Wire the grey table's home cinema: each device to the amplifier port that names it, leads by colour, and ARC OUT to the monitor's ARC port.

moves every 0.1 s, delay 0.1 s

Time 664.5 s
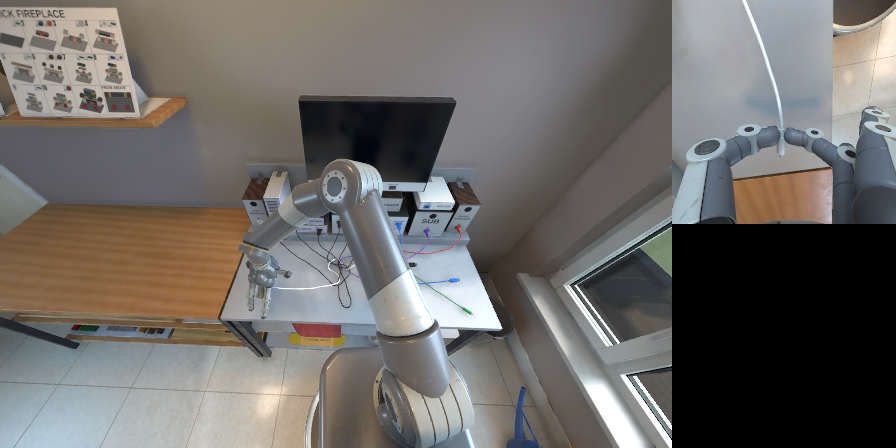C547 R429706358494600501477499403004t500483659i530608671m500510661r470594676e503572341

R461507513500489501500t500513492m500480487
R464507512500491501500t500514491m500478485
R470504510501494500500
R476502508501497500500t500513492m500480487
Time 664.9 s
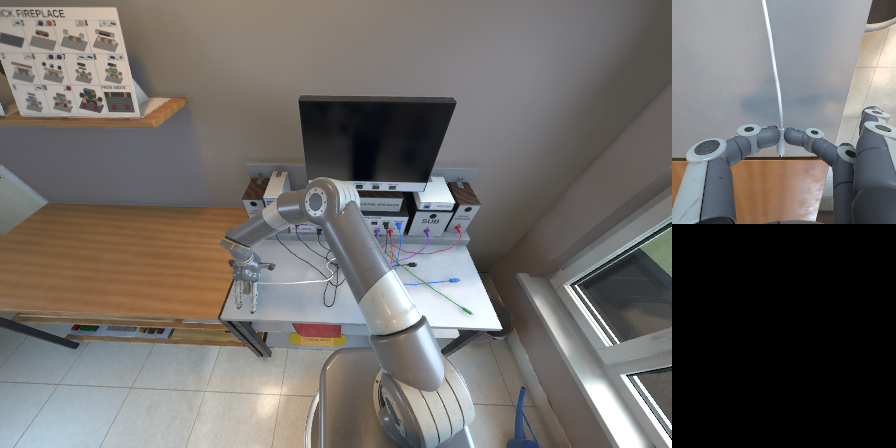C547 R413709364493600499492499400004t500483659i530608671m500510661r470594676e494583342

R480501508t500510494i500499500m500485491r500498501
R481502509t500507495m500488493
R480501509501501501500r500499501
R480501507i500496502r500501500
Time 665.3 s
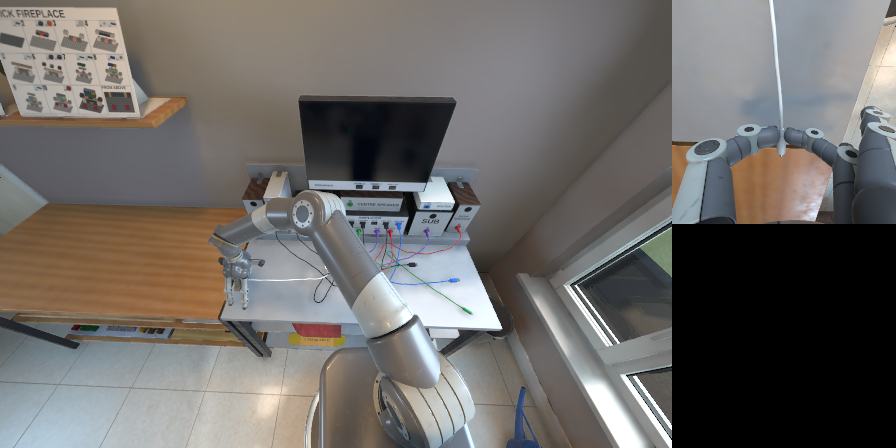C547 R404710368494600500494499400004t500483659i530606671m500510661r470593677e487590341

R481501508i500494503
R481502508500501500500
R482501508500502501500i500495502
R485500506i500495502
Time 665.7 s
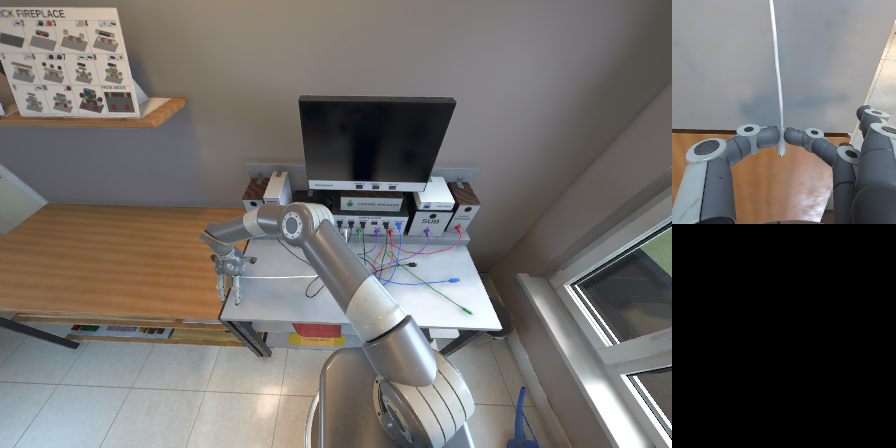C547 R395710372493600500492499400004t500483659i530601674m500510661r470594677e481597339

R492500504
R497500502501500500500i500496502
R500500500
hold
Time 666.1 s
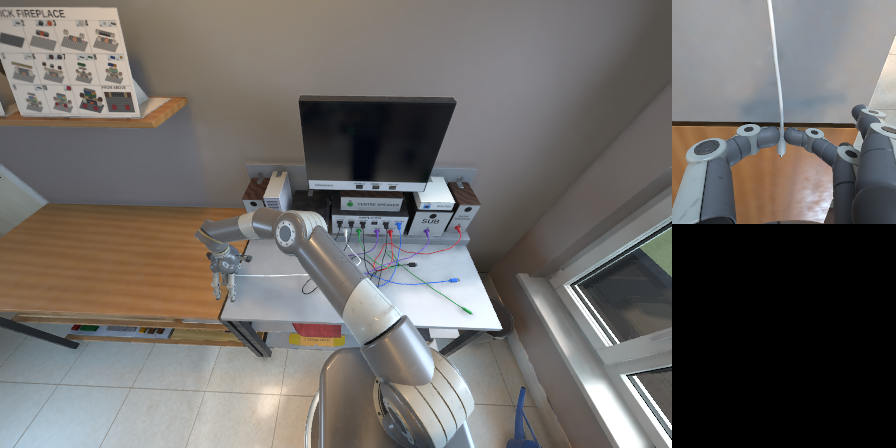C547 R392710373493600500491500400004t500483659i530596676m500510661r470594677e479599338

hold
hold
R494499506500501503500
R488498512500503506500
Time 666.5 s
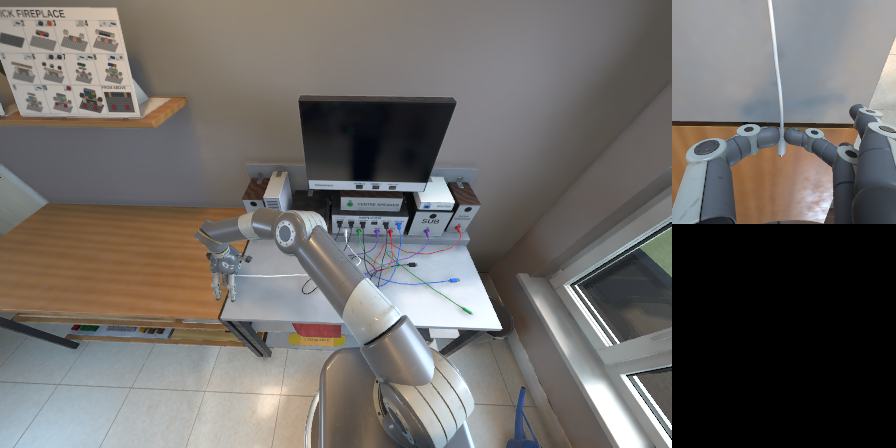C547 R391710374491600501491500400004t500483659i530594677m500510661r470594677e479600338

R487498515501504507500
R487497515501504507500
R488496515501504507500
R491497515501505506500
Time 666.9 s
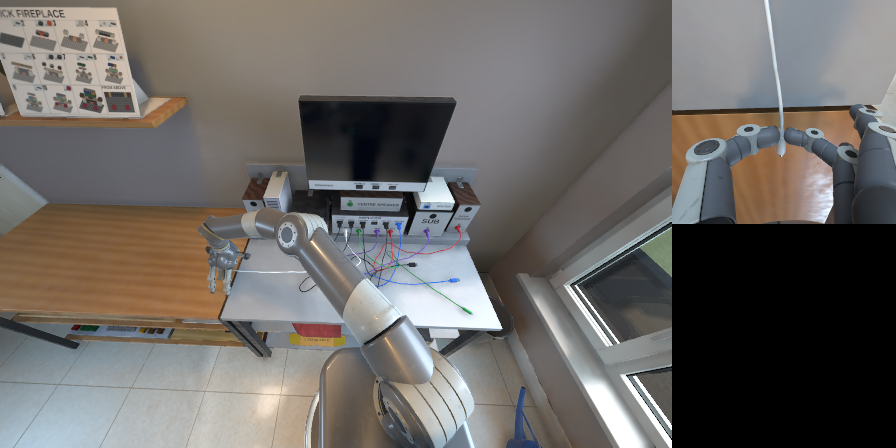C547 R385709381481598502485500401004t500483659i530594677m500510661r470594677e480603339

R493497516501505505500
R495497516501505504500
R496496517501505504500
R497497516501505504500
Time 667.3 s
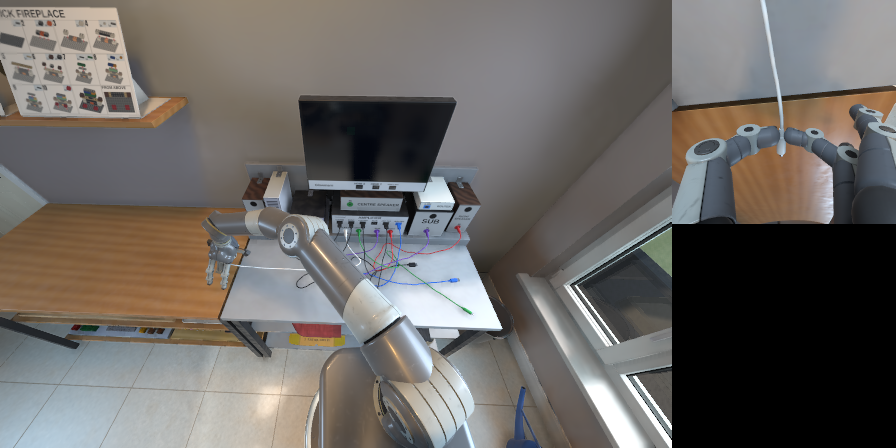C547 R382708388475597506477500403004t500483659i530594677m500510661r470594677e480605340

R497497515501505504500
R497498513501504503500
R499498508
R500499502
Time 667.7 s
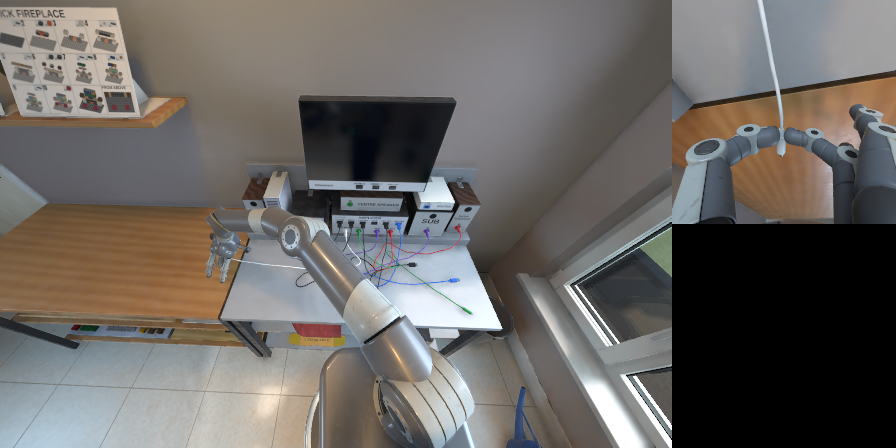C547 R381707394472596508471500404004t500483659i530594677m500510661r470594677e480607340

hold
hold
R500500500500501500500
R500498500500502500500
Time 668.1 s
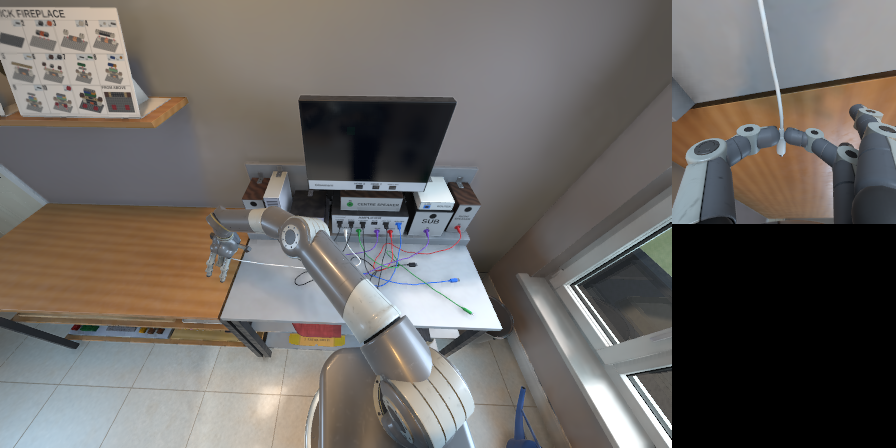C547 R381707394472596508471500404004t500483659i530594677m500510661r470594677e480607340

R502493502498506501500e504499504
R505488506496513502500
R511487514495521503500
R515488520494526504500t500509495m500486491
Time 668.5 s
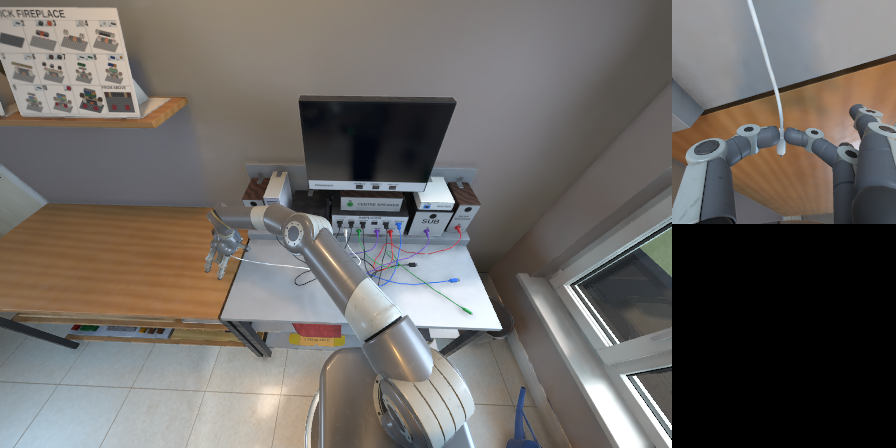C547 R383703397471595509453494412004t500483659i530594677m500510661r470594677e483604342

R518493523493529505500t500510494m500484490
R520497525493531506500t500511493m500482488
R520500526494531507500t500513493m500480487
R519501527496531508500t500514492m500479485
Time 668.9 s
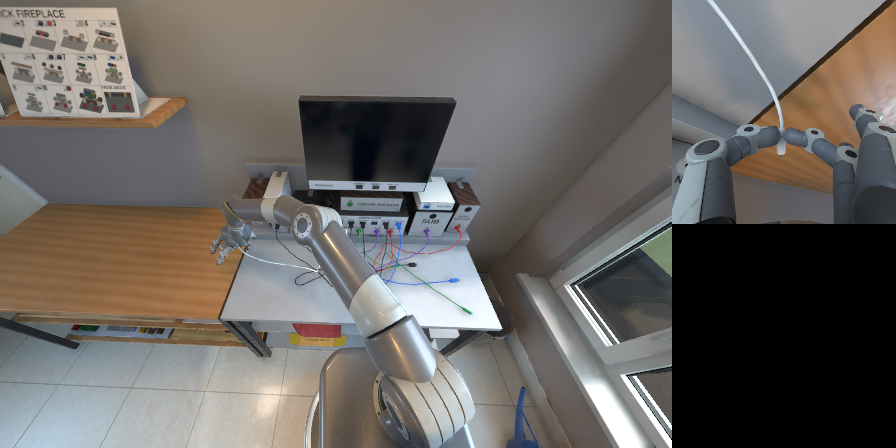C547 R392701408468594514419481444004t500483659i530594677m500510661r470594677e490600345

R518502527497531509500m500478484
R517504527497531509500t500514491
R516505529498530508500
R514506529500528507500
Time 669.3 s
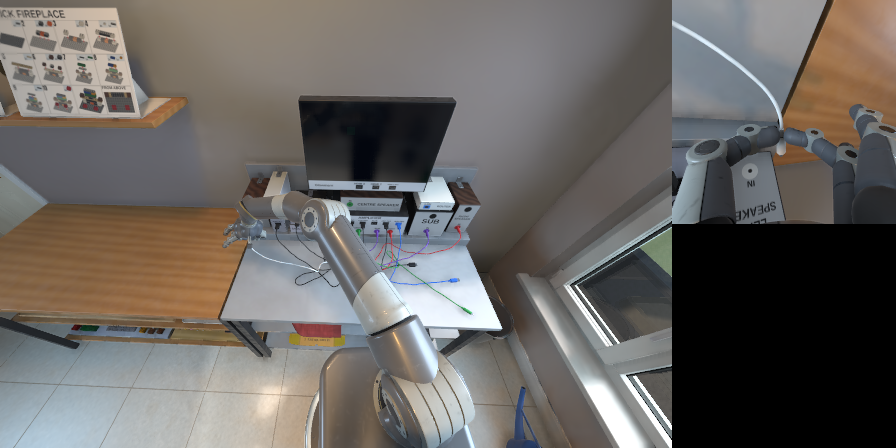C547 R399702421465590527406467488004t500483659i530594677m500510661r470594677e493598347

R509506525501521506500
R504505520501513504500
R501504515500506502500
R501503511
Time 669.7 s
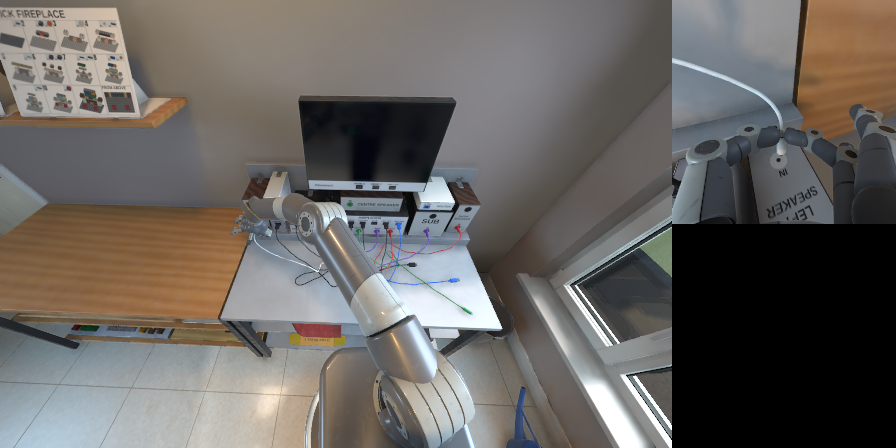C547 R402705430466588535408461509004t500483659i530594677m500510661r470594677e491601346

R501502506
R500500502501500500500
hold
hold
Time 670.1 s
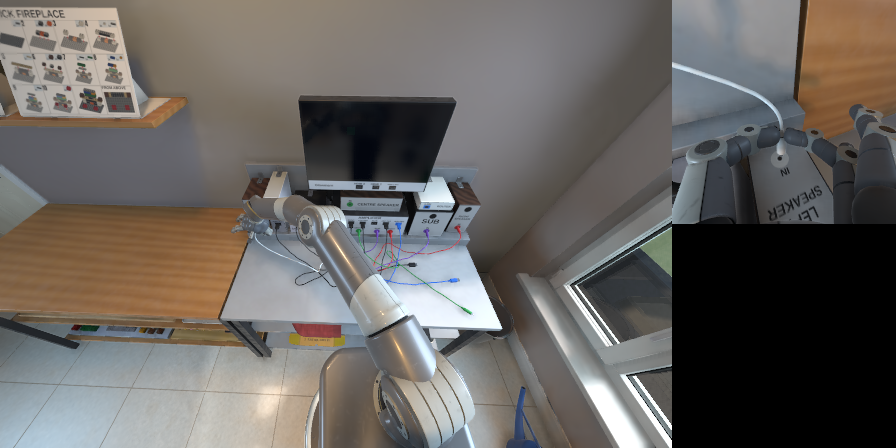C547 R402705432466587535408461509004t500483659i530594677m500510661r470594677e491603347

hold
R501501506
R501502511
R501503510
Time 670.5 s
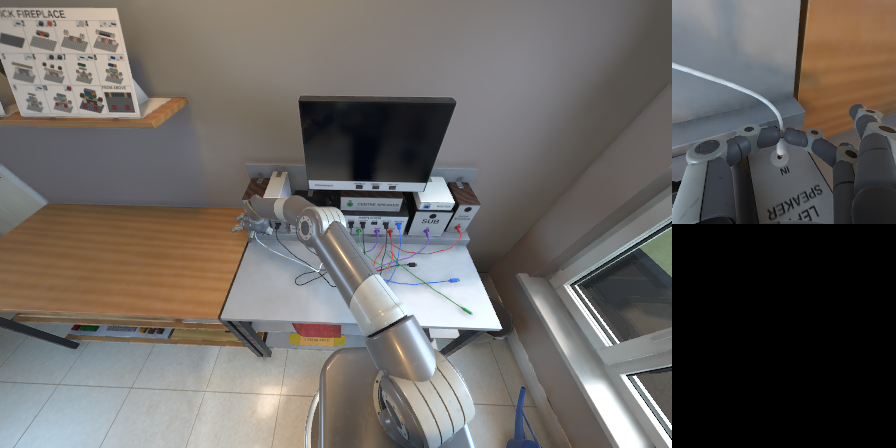C547 R403706434467587535408461509004t500483659i530594677m500510661r470594677e491606347

R500502507
R500501504
R500501505
R500501505
